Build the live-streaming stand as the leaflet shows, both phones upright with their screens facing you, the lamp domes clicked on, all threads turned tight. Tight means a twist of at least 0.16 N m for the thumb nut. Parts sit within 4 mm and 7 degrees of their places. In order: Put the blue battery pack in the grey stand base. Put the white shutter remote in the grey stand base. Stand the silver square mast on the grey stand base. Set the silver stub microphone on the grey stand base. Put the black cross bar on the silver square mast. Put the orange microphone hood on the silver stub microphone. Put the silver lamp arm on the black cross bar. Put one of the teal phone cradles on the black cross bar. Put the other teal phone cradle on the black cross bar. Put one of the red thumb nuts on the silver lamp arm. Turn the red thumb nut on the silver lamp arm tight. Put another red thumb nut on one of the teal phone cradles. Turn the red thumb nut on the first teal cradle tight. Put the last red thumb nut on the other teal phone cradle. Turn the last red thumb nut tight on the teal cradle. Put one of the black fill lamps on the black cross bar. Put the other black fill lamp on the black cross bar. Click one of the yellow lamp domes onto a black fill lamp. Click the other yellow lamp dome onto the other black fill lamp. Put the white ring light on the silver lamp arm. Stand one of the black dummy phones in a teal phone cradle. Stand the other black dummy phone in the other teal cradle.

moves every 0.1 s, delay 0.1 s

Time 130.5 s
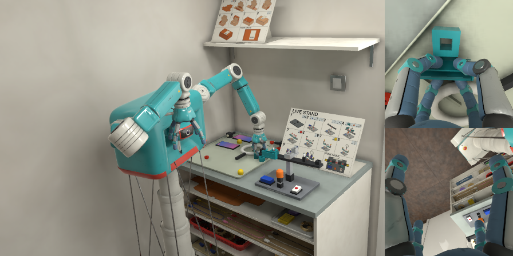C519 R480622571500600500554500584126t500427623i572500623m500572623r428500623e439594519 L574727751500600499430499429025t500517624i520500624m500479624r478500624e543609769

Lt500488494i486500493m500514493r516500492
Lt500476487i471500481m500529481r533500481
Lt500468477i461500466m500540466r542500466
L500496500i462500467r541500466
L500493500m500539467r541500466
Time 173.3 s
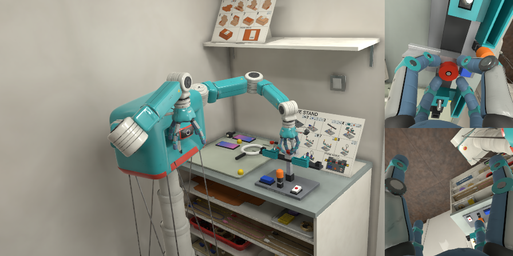C519 R480622571500600500554500584126t500427623i572500623m500572623r428500623e439594519 L596690671500600499528499404034t500524623i524500623m500476623r476500623e568617736

L500499500500445500500
L500498500500445500500e500499499
L499498500500445500500
L499498501500444500500
L499499501500445500500
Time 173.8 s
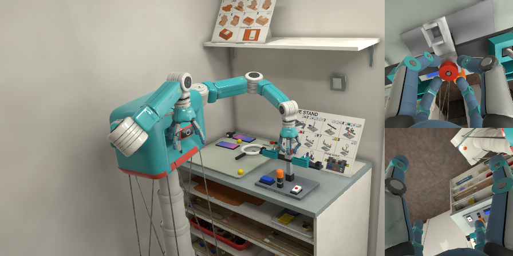C519 R480622571500600500554500584126t500427623i572500623m500572623r428500623e439594519 L596689671500600499597500475034t500524623i524500623m500476623r476500623e568617736

L500499501500445500500e500497498
L499499500500445500500
L499498500500449500500
L499499501500459500500
L500499501500472500500
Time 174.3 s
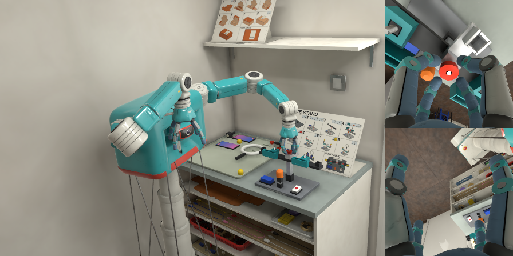C519 R480623571499600500554500584126t500427623i572500623m500572623r428500623e439594519 L596690671500600499573501568034t500524623i524500623m500476623r476500623e568616736

L500499500500487500500
hold
hold
L499498501
Lt500495500i495500500m500505500r504500500
hold
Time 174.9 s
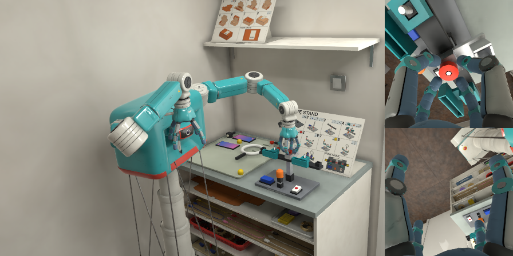C519 R480622571500600500554500584126t500427623i572500623m500572623r428500623e439594519 L596690671500600499553501585034t500524623i524500623m500476623r476500623e568617736

L499499501t500495500i495500500m500506500r504500500
Lt500495500i494500500m500506500r505500500
Lt500495500i494500500m500506500
Lt500500499i497500499m500501499r505500500
Lt500496498i494500497m500507497r504500498
Lt500490495i487500493m500515492r512500494
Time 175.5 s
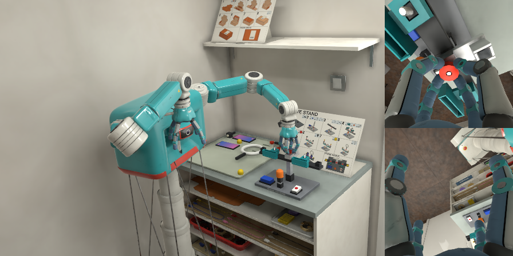C519 R480622571500600500554500584126t500427623i572500623m500572623r428500623e439594519 L596689671500600499553501585023t500518624i518500624m500482624r481500624e568617736

L499499501500507500500t500485492i479500488m500522488r519500489
L499498501500521499500t500484492i478500488m500523487r520500489
L499498501500535499500
L499498501500547500500t500485493
L499498501500553500500
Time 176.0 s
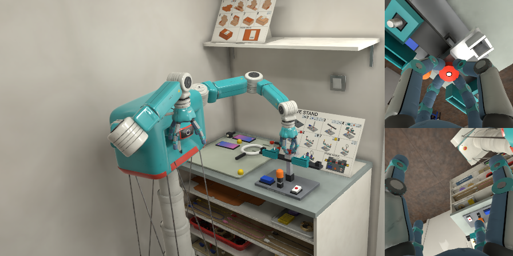C519 R480622571499600500554500584126t500427623i572500623m500572623r428500623e439594519 L596690672500600499576500566020t500517623i516500623m500483623r482500622e567617736

L499498500500555500500
L499498500500555500500
L499498501500556500500e500498499
L499498501500556500500
L499498501500556499500
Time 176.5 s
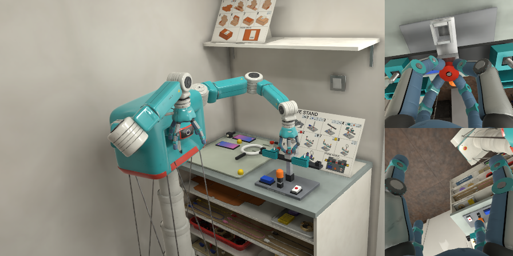C519 R480622571500600500554500584126t500427623i572500623m500572623r428500623e439594519 L596690672500600499596500470020t500517623i516500623m500483623r482500622e567617736

L499498500500556499500
L499498501500555500500
L499498501501555500500
L499498501501556500500
L499498500500556500500e500498499
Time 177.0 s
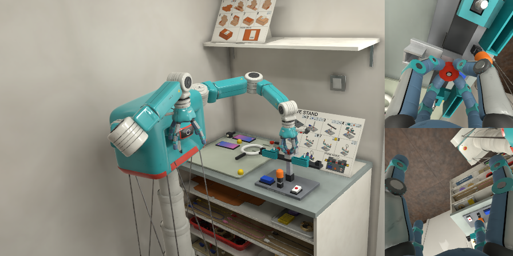C519 R480622571499600500554500584126t500427623i572500623m500572623r428500623e439594519 L596690672500600499523499403020t500517623i516500623m500483623r482500622e567617737

Re502503500 L499498500500555500500
L499498501500555500500
L499498501500555500500
L499499501500556500500e500498499
L499498501500556500500
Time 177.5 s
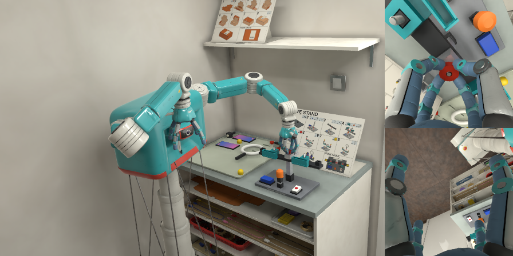C519 R480623571499600500554500584126t500427623i572500623m500572623r428500623e439594519 L596690672500600499428499431020t500517623i516500623m500483623r482500622e567617737

L499498501501556500500
L500499500501556500500
L500499500500555500500
L499498501500555500500
L499498501500550500500
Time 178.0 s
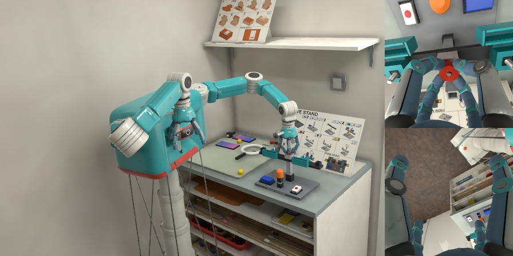C519 R480623571499600500554500584126t500427623i572500623m500572623r428500623e439594519 L596690672500600499404500527020t500517623i516500623m500483623r483500622e567617737

L499498501500542500500
L499498500500528499500
L499498500500513499500
hold
hold
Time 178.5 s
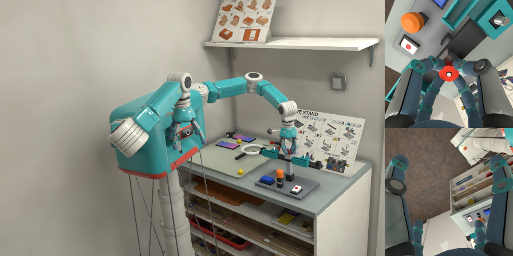C519 R480622571499600500554500584126t500427623i572500623m500572623r428500623e439594519 L596690672501600499439501579020t500517623i516500623m500483623r482500622e567618737

L500498501500500500500t500489494i484500492m500517492r515500493
Lt500496498i494500498m500506498r505500498
Lt500501500i501500500m500499500r499500500
L499498501500498500500t500502500i502500500m500498500r498500500
Re500501500 L499499500500486500500t500503500i503500500m500497500r497500500e500497499
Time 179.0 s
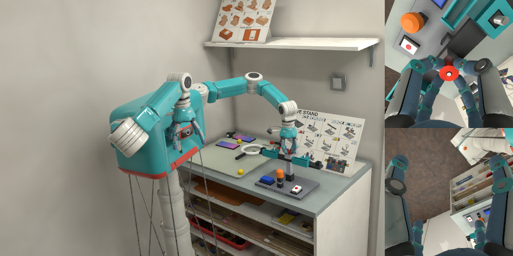C519 R480622571500600500554500584126t500427623i572500623m500572623r428500623e439594519 L596690672500600499439501579024t500518623i518500624m500481624r481500623e567618737

L499499500500472500500t500504500i504500500m500496500r496500500
L499499500500458500500t500505500i505500500m500495500r495500500
L499498500500448500500m500497499r497500500
L500499500500445500500
L500499499499444500500
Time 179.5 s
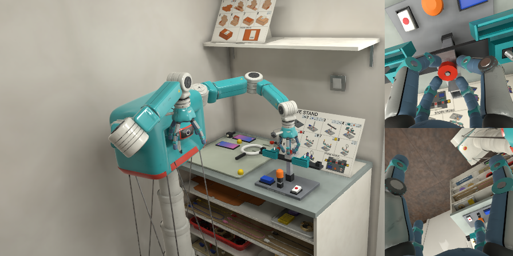C519 R480622571500600500554500584126t500427623i572500623m500572623r428500623e439594519 L596690672501600499402501522034t500524623i523500623m500476623r476500623e567617736

L499499499499444500500e500498498
L499498500500444500500
L499498501500443500500
L499499501500444500500
L500499501500444500500
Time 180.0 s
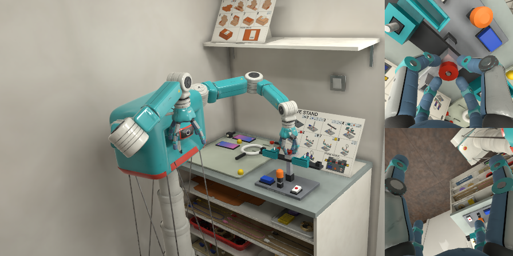C519 R480622571500600500554500584126t500427623i572500623m500572623r428500623e439594519 L596690671500600499433500426035t500524623i524500623m500476623r476500623e568617736

L500499500499444500500
L499499500499444500500
L499498501500444500500e500497498
L499498501500443500500
L499498500500443500500
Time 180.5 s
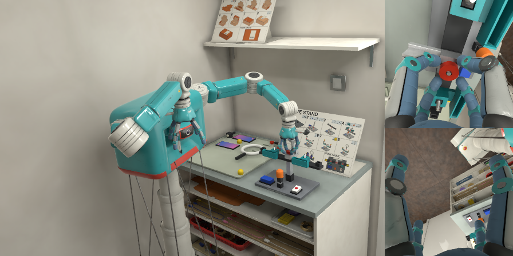C519 R480622571500600500554500584126t500427623i572500623m500572623r428500623e439594519 L596690671500600499531499405035t500524623i524500623m500476623r476500623e568617736

L499499500500444500500
L500499500500444500500
L500499501500444500500
L499499501500444500500
Re500500500 L499498501500444500500e500497499
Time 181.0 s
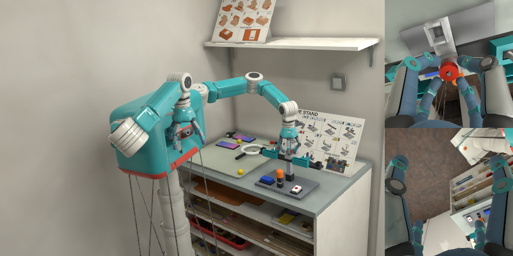C519 R480622571499600500554500584126t500427623i572500623m500572623r428500623e439594519 L596690671500600499598500480035t500524623i524500623m500476623r476500623e568617736

L499498500500444500500
L499498500500444500500
L499499500500444500500
L500499501500443500500
L500499501500445500500
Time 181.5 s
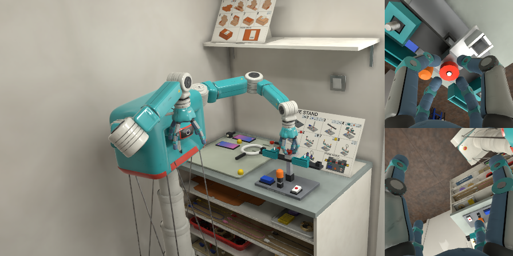C519 R480622571500600500554500584126t500427623i572500623m500572623r428500623e439594519 L596690671500600499566501575035t500524623i524500623m500476623r476500623e568617736

L499499500500453500500
Re500501500 L499499500500464500500e500497500
L499498500500480500500
L499498501500493500500
L499499501
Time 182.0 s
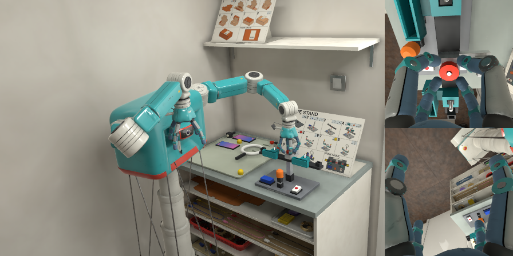C519 R480622571500600500554500584126t500427623i572500623m500572623r428500623e439594519 L596690671500600499507501600035t500524623i524500623m500476623r476500623e568616736

hold
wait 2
Lt500495500i494500500m500504500r504500500
hold
Lt500494500i494500500m500504500r505500500
Lt500495500i494500499m500504500r505500500
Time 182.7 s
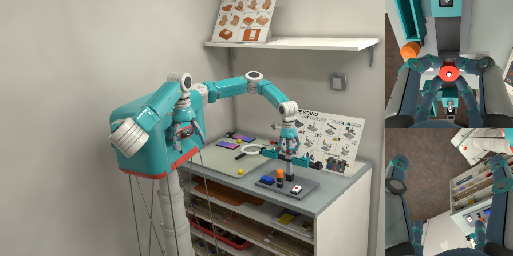C519 R480622571500600500554500584126t500427623i572500623m500572623r428500623e439594519 L596690671500600499507501600028t500520623i520500624m500479623r479500623e568617736

Lt500495499i494500499m500504500r505500500
Lt500500499i499500499m500505500r500500499
Lt500496498i494500497m500505498r505500497
Lt500490495i486500493m500512494r514500493
Lt500484492i479500488m500519489r521500489
Lt500484492i478500488m500520489r521500489
L500498500500507500500
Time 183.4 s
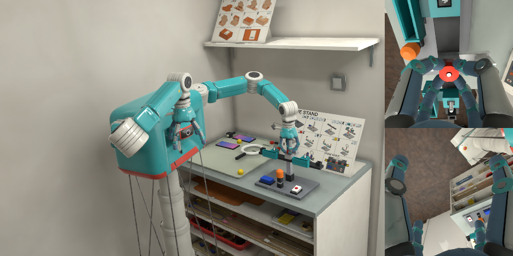C519 R480622571499600500554500584126t500427623i572500623m500572623r428500623e439594519 L596690671500600499507501600021t500517623i516500623m500483623r482500622e568617736

L500498500500520500500
L499498500500535499500
L499498501500547499500
L499498501500553500500
L499498500500555500500
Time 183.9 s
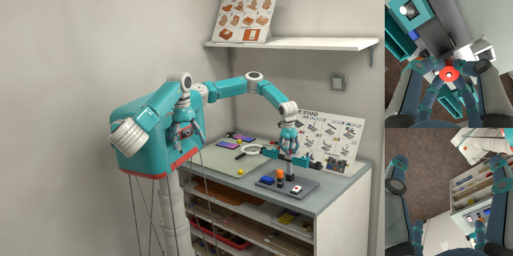C519 R480622571500600500554500584126t500427623i572500623m500572623r428500623e439594519 L596690671500600499560500580020t500516623i516500623m500483623r482500622e568617736

L499498500500556500500
L499498500500556500500
L499498500500555500500e500498499
L499498500500555500500
L499498500500556500500
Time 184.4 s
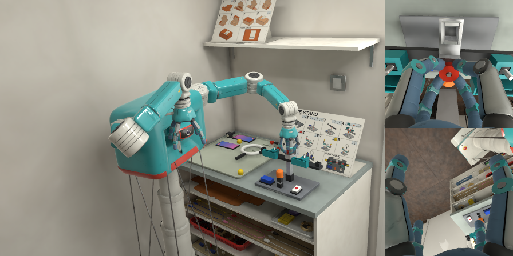C519 R480622571500600500554500584126t500427623i572500623m500572623r428500623e439594519 L596690671500600499599500489020t500516623i516500623m500483623r482500622e568617736

L499498500500556500500
L499498501500555500500
L499498501500555500500
L499498501500555500500
L499498500500556499500e500497499
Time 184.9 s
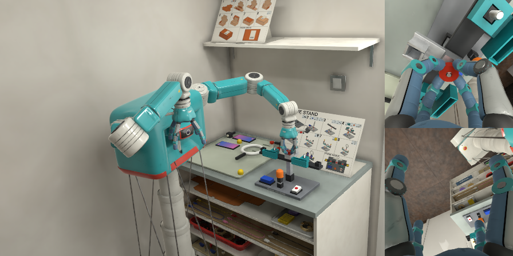C519 R480622571499600500554500584126t500427623i572500623m500572623r428500623e439594519 L596690671500600499541499409020t500516623i516500623m500483623r482500622e568618736

L499498500500556499500
L500498501500556500500
L500498501500555500500
L499498501500555500500
L499498501501555500500
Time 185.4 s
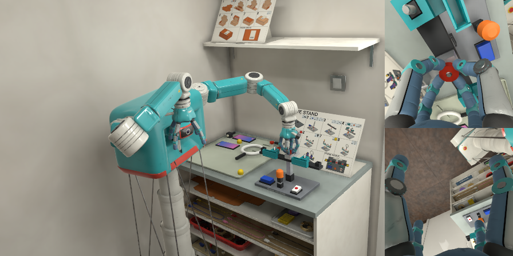C519 R480623571499600500554500584126t500427623i572500623m500572623r428500623e439594518 L597690671501600498442499419020t500516623i516500623m500483623r482500622e568617736

L499498500501556500500
L499498500500556500500
L499498501500555500500
Re500500501 L500498501500550499500e500497500
L500498501500542499500i479501488m500520488r519501490
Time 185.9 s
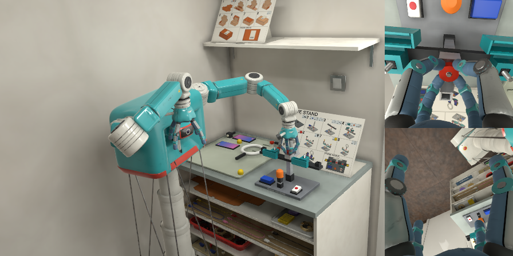C519 R480622571500600500554500584126t500427623i572500623m500572623r428500623e439594518 L596690671500600499400500507020t500516623i516500623m500483622r482500622e568618736

L499498501500529500500
L500498501500514500500
L500498501500505500500
hold
Lt500488493i481501489m500524487r522501489
